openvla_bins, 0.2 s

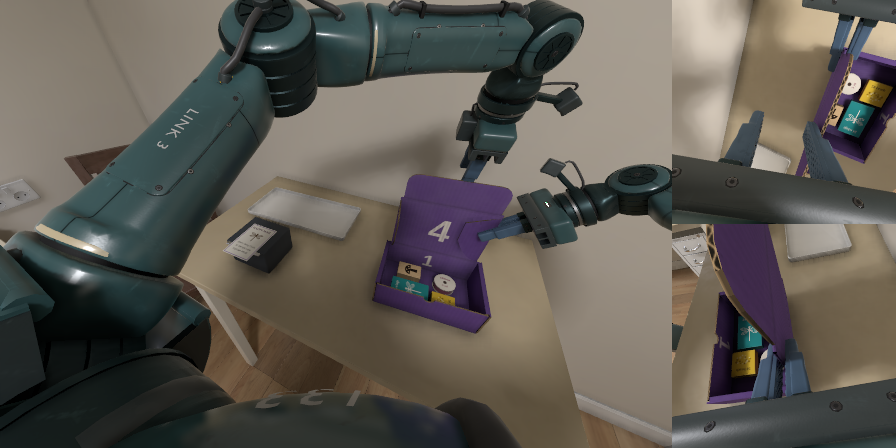R 311 19 468, -73 34 60, 32 -60 73, 5. L 255 -101 436, 11 54 84, -31 82 -49, 43. Base. Camera 468, 0 -77 -64

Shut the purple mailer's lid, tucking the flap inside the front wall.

128 128 128 128 128 128 1 123 145 122 113 125 132 101 128 128 128
